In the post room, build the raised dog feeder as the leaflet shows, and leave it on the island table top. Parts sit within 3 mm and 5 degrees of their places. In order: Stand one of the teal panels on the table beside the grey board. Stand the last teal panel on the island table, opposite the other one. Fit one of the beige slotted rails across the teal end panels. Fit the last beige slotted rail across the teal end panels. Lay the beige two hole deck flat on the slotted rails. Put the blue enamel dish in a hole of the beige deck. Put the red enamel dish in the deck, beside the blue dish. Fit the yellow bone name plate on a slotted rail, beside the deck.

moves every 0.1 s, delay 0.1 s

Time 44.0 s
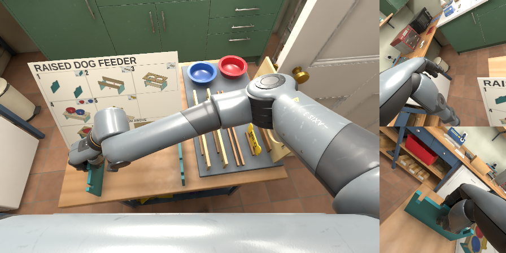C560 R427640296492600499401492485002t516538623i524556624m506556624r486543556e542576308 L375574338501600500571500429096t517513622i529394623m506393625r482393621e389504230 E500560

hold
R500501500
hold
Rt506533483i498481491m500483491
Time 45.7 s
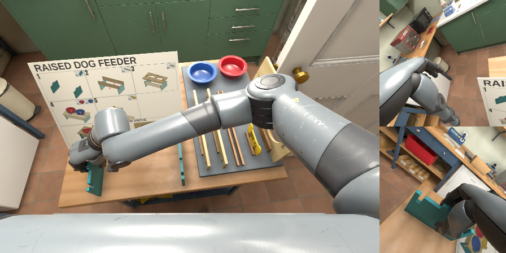C560 R427641296492600499401492485023t516527623i525567625m506566624r487540566e542576308 L375574338501600500571500429096t517513622i529394623m506393625r482393621e389504230 E500560

R500491500t500495500i501506500m500506500
R500481500
R501471500
R502466501i500501500
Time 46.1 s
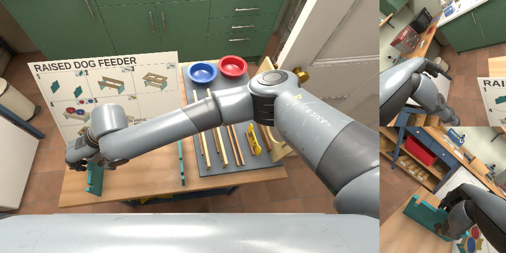C560 R427635296492600499401492485032t516523623i526572625m506571624r487540567e542574309 L375574338501600500571500429096t517513622i529394623m506393625r482393621e389504230 E500560

R509468504500500499500e509479509
R519475508500500498500
R533486513
R544495517500500499500
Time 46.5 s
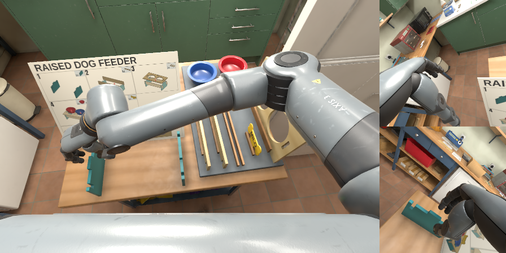C560 R432623299493600500401494485034t516522623i526572625m506572624r487540567e547566313 L375574338501600500571500429096t517513622i529394623m506393625r482393621e389504230 E500560

R550502520
R551506520500500498500
R550507521
R549506521e543486493
